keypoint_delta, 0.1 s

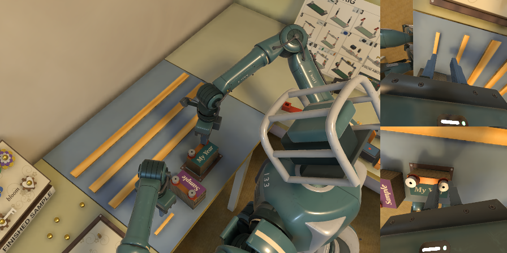R 75 964 703, 0 100 0, 31 0 95, 22. L -73 970 446, 0 100 0, -80 0 61, 32. Base. Camera 1055, 2 79 61, 100 -3 0

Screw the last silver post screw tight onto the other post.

R500500499487500516513500486 L500500500500500500500500500 B500500500
